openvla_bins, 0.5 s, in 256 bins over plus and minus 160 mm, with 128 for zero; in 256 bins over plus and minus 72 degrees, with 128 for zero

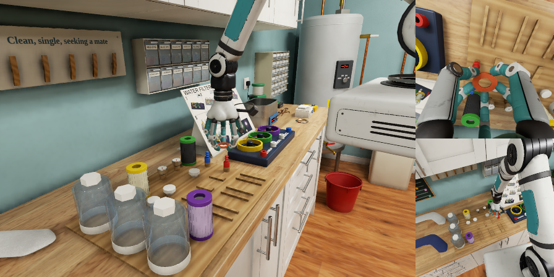R 52 19 841, 2 94 33, -97 11 -23, 43, tips 0 -30 146, 29 -10 146, 18 24 146, -17 23 146, -28 -10 146. Base. Camera 416, -3 -94 -33

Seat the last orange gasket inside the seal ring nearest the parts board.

180 107 206 129 144 133 70 128 127 128 129 127 128 129 129 127 127 129 128 126 127 128 128 128 128
